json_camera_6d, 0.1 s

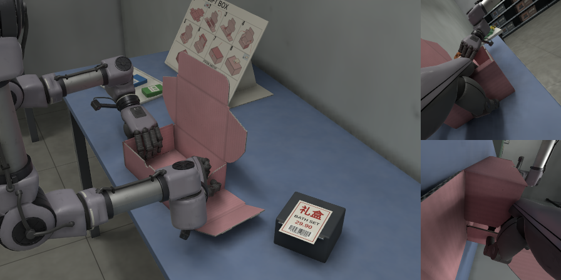R 5 95 1233, 64 0 77, -65 -53 54, 0, tips 16 35 110, 21 48 108, 5 46 63, -12 43 56, -28 40 51. L -188 46 1371, 12 95 28, -54 -18 83, 12, tips 15 -33 124, 22 -59 125, 5 -60 123, -12 -60 121, -32 -65 109. Base. Camera 802, 0 -84 -54
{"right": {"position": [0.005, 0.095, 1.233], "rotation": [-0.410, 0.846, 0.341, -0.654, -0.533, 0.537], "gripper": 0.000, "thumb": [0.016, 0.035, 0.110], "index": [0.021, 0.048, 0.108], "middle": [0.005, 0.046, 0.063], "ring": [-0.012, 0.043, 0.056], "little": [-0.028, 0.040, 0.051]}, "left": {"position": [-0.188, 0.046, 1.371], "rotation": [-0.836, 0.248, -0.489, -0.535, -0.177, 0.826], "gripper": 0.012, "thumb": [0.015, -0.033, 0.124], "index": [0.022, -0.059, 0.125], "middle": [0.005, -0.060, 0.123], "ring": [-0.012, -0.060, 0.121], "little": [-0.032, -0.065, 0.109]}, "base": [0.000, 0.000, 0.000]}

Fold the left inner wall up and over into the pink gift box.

{"right": {"position": [0.002, 0.105, 1.236], "rotation": [-0.369, 0.855, 0.364, -0.671, -0.516, 0.532], "gripper": 0.000, "thumb": [0.019, 0.057, 0.096], "index": [0.020, 0.032, 0.096], "middle": [0.005, 0.046, 0.063], "ring": [-0.012, 0.043, 0.056], "little": [-0.027, 0.040, 0.051]}, "left": {"position": [-0.191, 0.043, 1.370], "rotation": [-0.816, 0.178, -0.550, -0.576, -0.173, 0.799], "gripper": 0.000, "thumb": [0.017, -0.051, 0.118], "index": [0.022, -0.053, 0.122], "middle": [0.005, -0.061, 0.123], "ring": [-0.012, -0.059, 0.121], "little": [-0.031, -0.064, 0.109]}, "base": [0.000, 0.000, 0.000]}
